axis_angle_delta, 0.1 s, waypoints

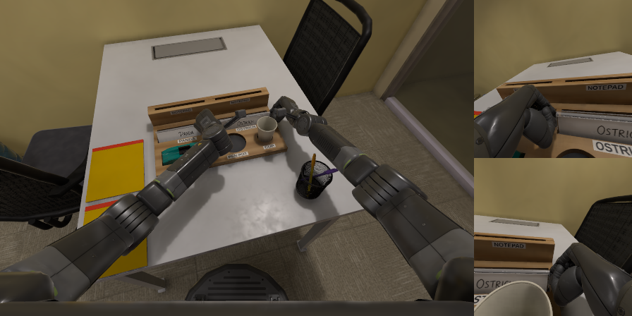R 707 -133 42, 36 51 -78, 93 -14 34, 0, tips 21 44 81, 19 40 121, 6 43 75, -10 40 67, -22 38 60. L 651 80 44, 53 -16 -83, -69 -66 -31, 0, tips 21 -44 80, 17 -47 124, 6 -44 74, -10 -40 66, -22 -38 59. Base. Head 0 54. Camera 74 -1 657, 56 0 -83, 0 -100 0

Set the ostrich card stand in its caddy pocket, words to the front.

right position: 0.8 -0.2 -0.6; thumb: 0.0 0.0 0.0; index: 0.0 -0.2 -0.1; middle: 0.0 0.0 0.0; ring: 0.0 0.0 0.0; little: 0.0 0.0 0.0
left position: 0.6 0.2 -0.6; thumb: 0.0 0.0 0.0; index: -0.1 -0.1 0.0; middle: 0.0 0.1 0.0; ring: 0.0 0.0 0.0; little: 0.0 0.0 0.0
base: 0.0 0.0 0.0
head: -0.2 -0.1
